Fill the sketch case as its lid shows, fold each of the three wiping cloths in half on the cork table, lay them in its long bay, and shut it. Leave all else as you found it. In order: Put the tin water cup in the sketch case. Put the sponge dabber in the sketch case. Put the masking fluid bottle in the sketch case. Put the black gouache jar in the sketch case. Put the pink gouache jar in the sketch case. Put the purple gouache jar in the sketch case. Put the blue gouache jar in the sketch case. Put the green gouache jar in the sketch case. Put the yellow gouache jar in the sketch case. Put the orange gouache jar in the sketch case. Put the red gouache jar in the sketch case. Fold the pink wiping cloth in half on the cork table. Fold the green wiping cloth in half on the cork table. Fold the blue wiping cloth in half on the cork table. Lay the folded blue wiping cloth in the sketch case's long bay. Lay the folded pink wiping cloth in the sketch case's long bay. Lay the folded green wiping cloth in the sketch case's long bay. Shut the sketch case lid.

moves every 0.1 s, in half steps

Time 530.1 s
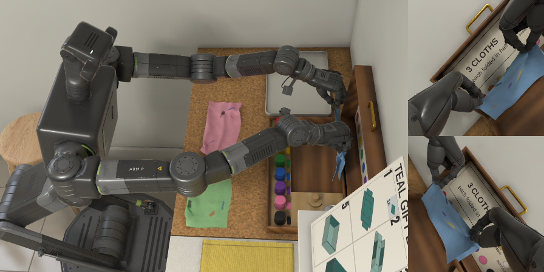C550 R571819495537593497586467538000t514539625i523548625m507551626r490543556l478542551e461786454 L575819540537593496413536533000t515462625i525452625m507450626r490457556l478458551e468810580

hold
hold
hold
hold
R493498500
hold
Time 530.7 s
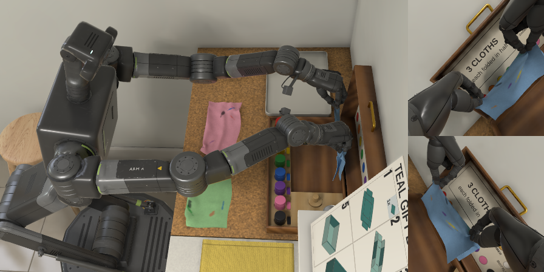C550 R571819496537593497586467538000t514539625i523548625m507551626r490543556l478542551e461786454 L575819540537593496413536533000t515462625i525452625m507450626r490457556l478458551e468810580

hold
R495496497
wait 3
R496500499 L496502499
R497506498 L496506499
R497512498 L497512501
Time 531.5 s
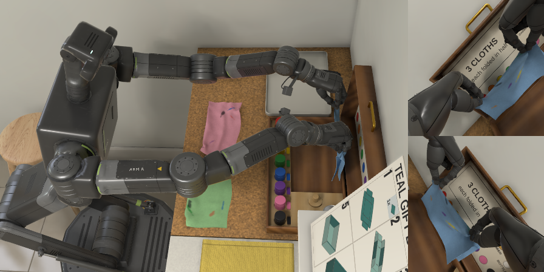C550 R571819496537593497586467538000t514539625i523548625m507551626r490543556l478542551e461786454 L575819540537593496413536533000t515462625i525452625m507450626r490457556l478458551e468810580

R497516498498502499500 L498516499501498498500
R494520498 L496520499
R488524500 L488522500
R479522499 L480522501
R472520499 L473520501
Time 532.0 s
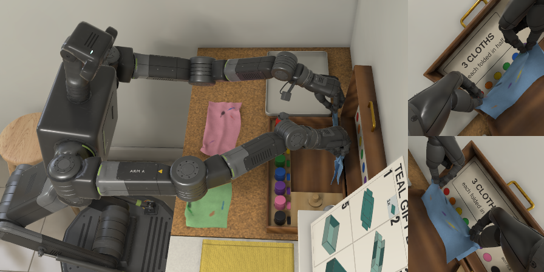C550 R570825496538593496586467538000t514539625i523548625m507551626r490543556l478542551e461788451 L573825540538593497413537532000t515462625i525452625m507450626r490457556l478458551e467814581

R467518500 L470518502501500503500
R467520500501500503500 L470518502
R468520501501500506500 L470520502499500504500
R471522500500500507500 L471520500499500504500
R471520500501500506500 L472520503501500506500
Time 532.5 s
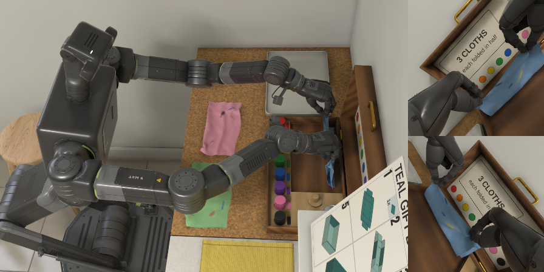C550 R563830496535593496587468538000t514539625i523548625m507551626r490543556l478542551e460790444 L567830541536593497412535532000t515462625i525452625m507450626r490457556l478458551e464821585

R470522502501500506500 L472520503501500506500
R471522500500500507500 L472522503501500506500
R473522501500500507500 L473522501500500507500
R474520500500500507500 L473522501502500508500
R474522500501500510500 L475522502501500510500
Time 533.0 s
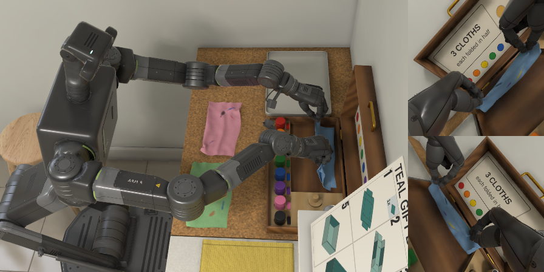C550 R557835497531595497589473537000t514539625i523548625m507551626r490543556l478542551e459792439 L560835541531595498410530532000t515462625i525452625m507450626r490457556l478458551e461825588

R473522501501500510500 L476522501502500511500
R473522501501500513500 L475522502501500513500
R473524501501500513500 L476522501501502513500e497502508
R476522501501500513500 L475522502501500513500e496502509
R476522501501500513500 L476524501501500513500
